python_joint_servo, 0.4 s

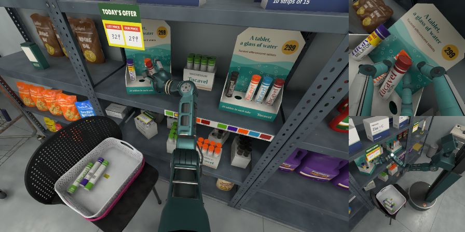R joints -4 53 72 71 -74 16, 768 218 542, 83 53 17, 45 -82 36, 26, tips 0 -35 157, 13 8 152, -11 7 153. Torso joints 310. Base. Head 9 43. Camera 112 13 851, 73 12 -68, 16 -99 0
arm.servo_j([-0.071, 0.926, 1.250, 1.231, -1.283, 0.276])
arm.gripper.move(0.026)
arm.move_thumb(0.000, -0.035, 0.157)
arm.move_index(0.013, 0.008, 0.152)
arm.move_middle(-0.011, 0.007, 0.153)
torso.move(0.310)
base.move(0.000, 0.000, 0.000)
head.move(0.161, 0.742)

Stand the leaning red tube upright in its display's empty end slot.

arm.servo_j([-0.068, 0.933, 1.243, 1.242, -1.280, 0.289])
arm.gripper.move(0.010)
arm.move_thumb(0.000, -0.027, 0.156)
arm.move_index(0.011, 0.007, 0.151)
arm.move_middle(-0.005, 0.003, 0.149)
